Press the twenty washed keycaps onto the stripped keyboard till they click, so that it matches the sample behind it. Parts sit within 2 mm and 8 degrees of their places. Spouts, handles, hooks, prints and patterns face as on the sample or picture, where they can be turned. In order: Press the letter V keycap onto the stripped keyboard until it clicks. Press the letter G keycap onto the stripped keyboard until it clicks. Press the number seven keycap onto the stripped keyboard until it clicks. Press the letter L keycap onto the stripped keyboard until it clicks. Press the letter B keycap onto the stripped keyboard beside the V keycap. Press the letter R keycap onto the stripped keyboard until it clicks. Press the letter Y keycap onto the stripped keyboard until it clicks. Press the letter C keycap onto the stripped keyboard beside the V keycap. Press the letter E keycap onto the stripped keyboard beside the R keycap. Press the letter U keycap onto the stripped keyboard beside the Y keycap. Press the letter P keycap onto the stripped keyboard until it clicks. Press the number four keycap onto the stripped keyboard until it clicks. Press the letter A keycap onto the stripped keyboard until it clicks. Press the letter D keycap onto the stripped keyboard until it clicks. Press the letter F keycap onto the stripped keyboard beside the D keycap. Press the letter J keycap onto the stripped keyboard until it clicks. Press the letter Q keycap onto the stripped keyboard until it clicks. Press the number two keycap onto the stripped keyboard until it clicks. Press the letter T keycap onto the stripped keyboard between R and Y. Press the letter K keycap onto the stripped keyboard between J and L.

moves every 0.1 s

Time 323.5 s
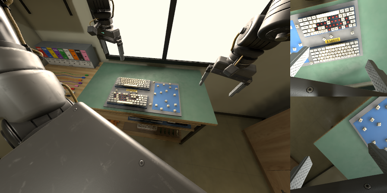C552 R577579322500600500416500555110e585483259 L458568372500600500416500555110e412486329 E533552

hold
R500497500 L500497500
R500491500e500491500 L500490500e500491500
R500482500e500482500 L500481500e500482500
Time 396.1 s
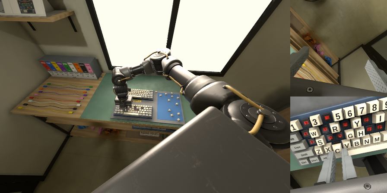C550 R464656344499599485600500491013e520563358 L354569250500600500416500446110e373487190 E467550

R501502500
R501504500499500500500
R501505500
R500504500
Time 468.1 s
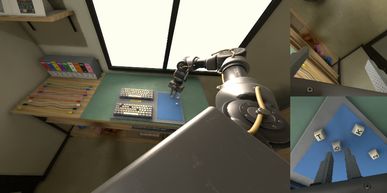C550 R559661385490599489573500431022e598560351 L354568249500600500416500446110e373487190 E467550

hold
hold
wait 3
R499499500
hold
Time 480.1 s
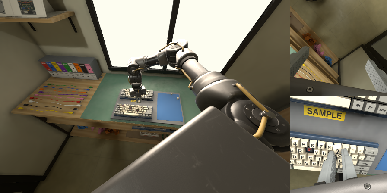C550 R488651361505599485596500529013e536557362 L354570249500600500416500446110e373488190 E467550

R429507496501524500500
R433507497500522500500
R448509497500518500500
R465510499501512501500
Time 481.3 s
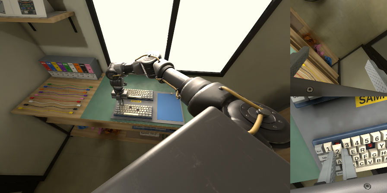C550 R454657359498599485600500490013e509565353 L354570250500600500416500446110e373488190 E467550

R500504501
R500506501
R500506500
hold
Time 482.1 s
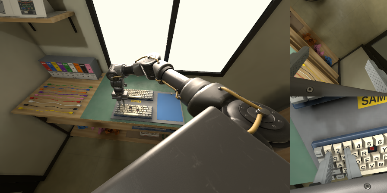C550 R454660360498599485600501491019e509566352 L354570250500600500416500446110e373488190 E467550

hold
R500499500
R500497499
R500496499500500500481
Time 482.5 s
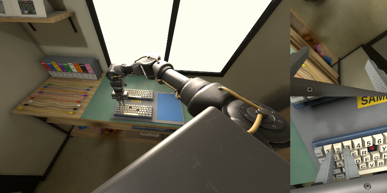C550 R454659359498599485600500490012e508566352 L354570250500600500416500446110e373488190 E467550

hold
hold
hold
R500502500
R500507500
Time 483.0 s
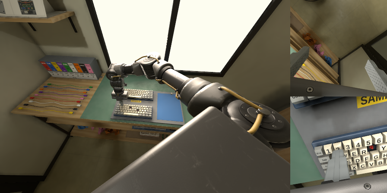C550 R454659359498599485600500490000e508566352 L354570250500600500416500446110e373488190 E467550

R500512499
R500514499
R501515499
hold
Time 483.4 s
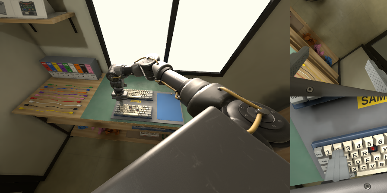C550 R453660361498599486600501490000e507567353 L354570250500600501416500446110e372488191 E467550

R501515499
hold
hold
R501508499
R501501499499500499522
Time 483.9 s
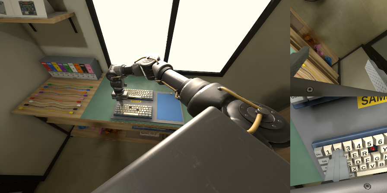C550 R454660360498599486600501490000e508567352 L354570250500600501416500446110e372488191 E467550

R502495500
R505488501499501500500
R519483506499503500500
R536483511500504500500e538483519
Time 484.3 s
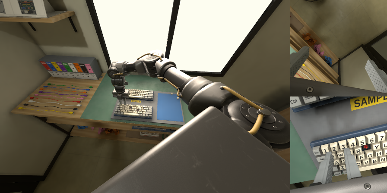C550 R457656360498599485599500489022e512564354 L354570250500600500416500446110e373488190 E467550

R555489518500507500500e556482523
R567492523500509500500
R575494525499510500500
R576493525499510500500
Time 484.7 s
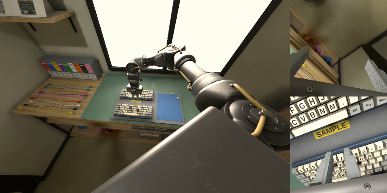C550 R484652369496599486597500476022e536559362 L354570249500600500416500446110e373488190 E467550

R574495524500509500500
R574496524500510500500
R575499524500510500500
R576502526500510500500e559494493
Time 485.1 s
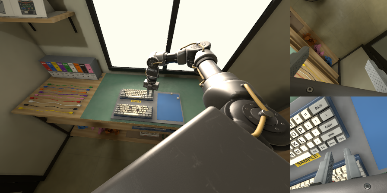C550 R510651378494599486594500465022e564557363 L354570250500600500416500446110e373488190 E467550

R575505525500509500500
R574507525500509500500
R573510524500510499500
R571512524500510499500
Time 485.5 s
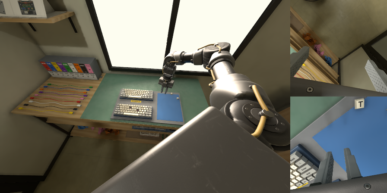C550 R543654389493599487588500452022e583557359 L354570250500600500416500446110e373488190 E467550

R560517521500508500500
R547520516500506500500
R528519509
R512514504
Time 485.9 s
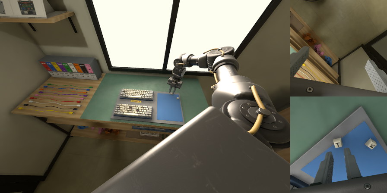C550 R559661394491599487584500446022e589561356 L354570249500600500416500446110e372488190 E467550

R502508501
hold
hold
hold
R500504500
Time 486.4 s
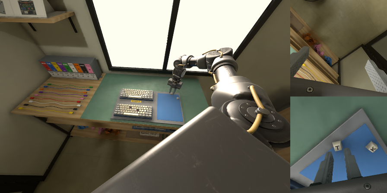C550 R559663395492599487584500446022e588562356 L354570250500600500416500446110e373488190 E467550

R500508500
R499508500
R500504500500500500487
R500501500
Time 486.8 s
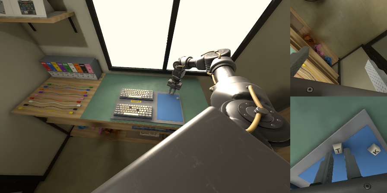C550 R559665395492599487584500446019e587563356 L354570249500600500416500446110e373488190 E467550

hold
hold
R500498500
R499492500
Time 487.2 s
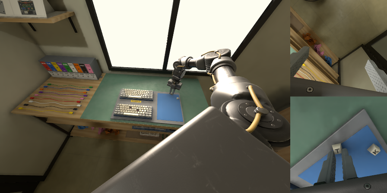C550 R559665395492599488584500446013e588563356 L354570250500600500416500446110e373488190 E467550

R495484498500500500490
R483476491500498500500
R468470484500495500500
R451474476500492500500
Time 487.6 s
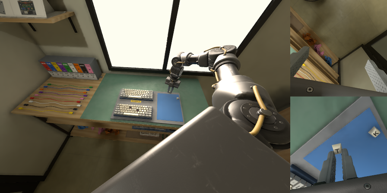C550 R551655391492599488586501449013e589559356 L354570250500600500416500446110e372488190 E467550

R438481472499490500500
R432489469499490500500
R431492468499490500500e461497513
R431496467500489500500
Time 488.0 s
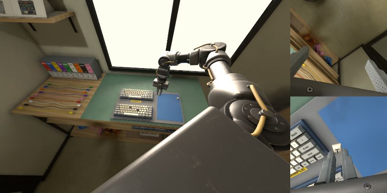C550 R525651378494599486592500462013e579557360 L354570249500600500416500446110e373488190 E467550

R432498468500489500500
R432501468500489500500
R431503467500490500500
R432506468500490500500e437506502
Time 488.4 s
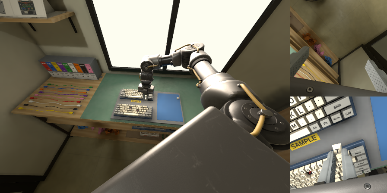C550 R498651366497599486597500475013e557559363 L354570250500600500416500446110e373488190 E467550

R432506469500490501500e436505498
R436506470500490501500
R443507473500491500500
R461508481500494500500
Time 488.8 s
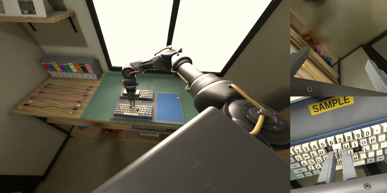C550 R474654355499599485599499488013e533561361 L354570250500600500416500446110e373488190 E467550

R478510490500496500500
R493509496
R499507499
hold
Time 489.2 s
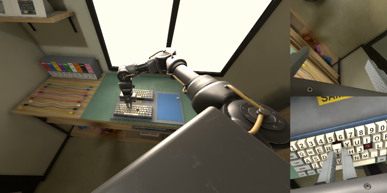C550 R470657353499599485600500491013e526564359 L354570249500600500416500446110e373488190 E467550

hold
R500500500
hold
hold
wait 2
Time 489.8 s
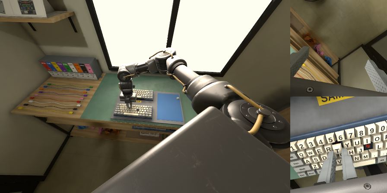C550 R470657353499599485600500490013e526564360 L354570250500600500416500446110e373488190 E467550

R501500500
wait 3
R500503500501501501500
R501505500
R501506500501501501500
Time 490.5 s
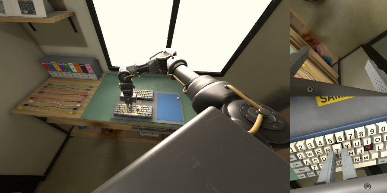C550 R471658353498599486599500490013e527565360 L354570250500600500416500446110e373488190 E467550

R500504500
R500503500
R500501500500500500510
R500501500500500500506
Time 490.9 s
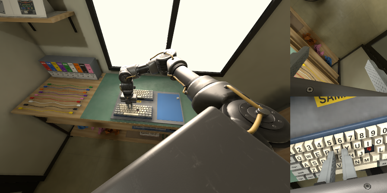C550 R471660353498599487599501489013e527566360 L354570250500600500416500446110e373488190 E467550

R500500500
hold
hold
R500498500499499500500
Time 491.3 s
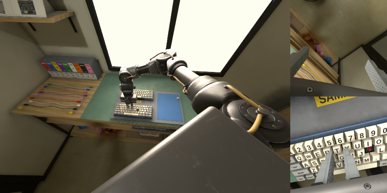C550 R471660353498599487599501489019e527566360 L354570250500600500416500446110e373488190 E467550

R500496500499499499481
hold
hold
R501500500499500500500
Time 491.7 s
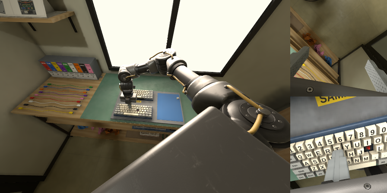C550 R471659353499599486600500490000e527565360 L354570250500600500416500446110e373488190 E467550

R500501500
R500505500
R500510499
R501513500
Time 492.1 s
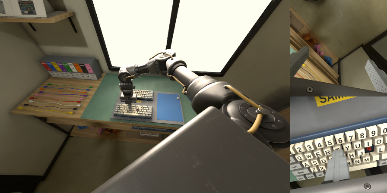C550 R470660354498599485600500490000e526566360 L354570250500600501416500446110e373488190 E467550

R501516500
R501516499
hold
hold
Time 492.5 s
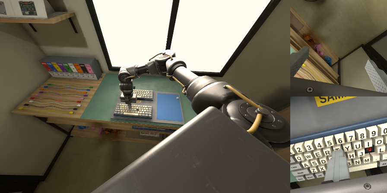C550 R470660354498599486600500490000e526566360 L354570250500600501416500446110e372488191 E467550

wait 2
R501509500
R501502500499500500522
R502495500
R505488501
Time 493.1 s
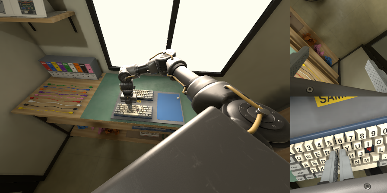C550 R471660353498599486600500490006e527566360 L354570250500600500416500446110e373488190 E467550

R518483505500499500500
R535484509500497500500
R553489514500496500500e549486510
R565492518500495500500
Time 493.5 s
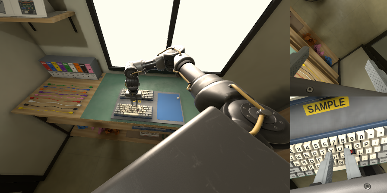C550 R483654357499599486600500493022e539561363 L354570250500600501416501446110e373488190 E467550

R571494520499495500500
R573494520499495500500
R572495519500495500500
R572497519500495499500
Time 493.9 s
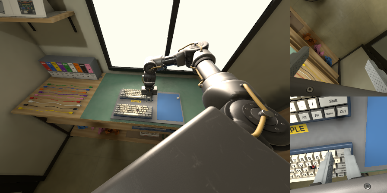C550 R511651364499599485600501500022e565557363 L354569249500600500416500446110e373488190 E467550

R572499519500494499500e555492489
R572502520500494500500e552492487
R572504519500495500500
R572506520500495500500
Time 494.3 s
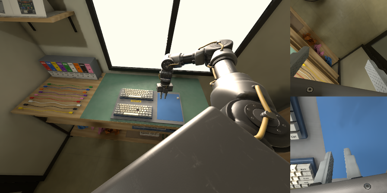C550 R539652372501599485600501508022e586554358 L354569250500600500416500446110e373487190 E467550

R572510519500495499500
R569513518500495499500
R559517516500496499500
R547520513500496500500
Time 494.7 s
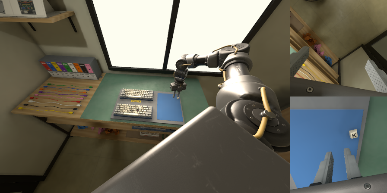C550 R566656379502599485599500514022e599556351 L354569250500600500416500446110e373487190 E467550

R526518508
R512514503
R502508501
hold
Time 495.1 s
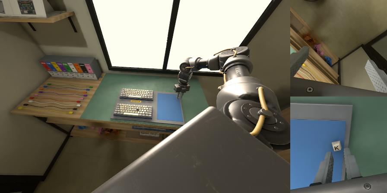C550 R573662381502599485599500516022e600558350 L354569249500600500416500446110e373487190 E467550

R499500500
hold
hold
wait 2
R499500500
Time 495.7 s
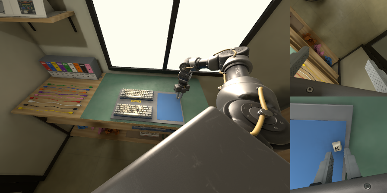C550 R573662381502599485599500516022e600558351 L354569250500600500416500446110e373487190 E467550

hold
R499500500
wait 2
R500504499
R500508499500501500500
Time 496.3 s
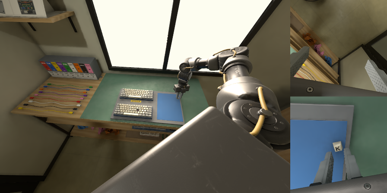C550 R572663381502599485599500516022e600559351 L354569250500600500416500446110e373487190 E467550

R500508499
R500504500500500500487
hold
hold
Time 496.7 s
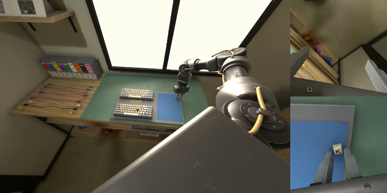C550 R572665381502599485599500516019e599560351 L354569249500600500416500446110e373487190 E467550

hold
hold
hold
R500499500
R499492499500500500490e501493500
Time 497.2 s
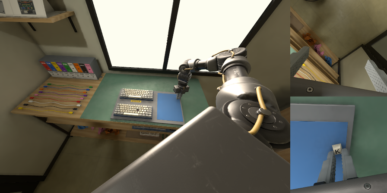C550 R572665381502599485599500516013e599560351 L354569250500600500416500446110e373487190 E467550

R496484498
R484475494500501500500
R470471488500502500500
R453474482500504500500
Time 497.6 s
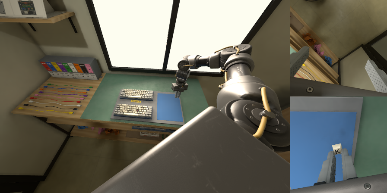C550 R567657379502599485599500514013e600556351 L354570250500600500416500446110e372488190 E467550

R442481477500505500500
R436489475500505500500
R436493475499505500500e464498518
R435496474499506500500
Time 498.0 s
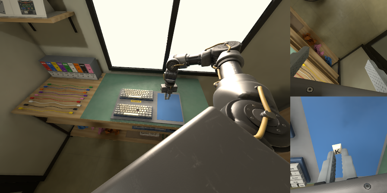C550 R540651368501599485600500507013e590554356 L354570250500600500416500446110e373487190 E467550

R436497475499506500500
R436500474500506500500
R436502474500505500500
R436505475500505501500
